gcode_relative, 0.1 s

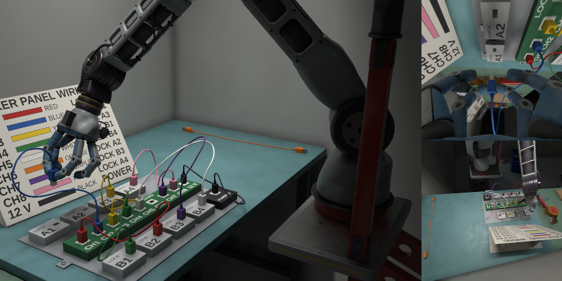R 846 325 129, 8 53 -84, -100 1 -9, 46, tips 18 -30 130, 18 31 129, -18 13 145, -18 -14 145. Base. Camera 50 986 533, 50 -81 -31, -85 -53 1

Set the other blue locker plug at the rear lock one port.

G91 G1 X-0.3 Y0.9 Z-20.3 A-0.5 B1.4 C0.3 S45.8
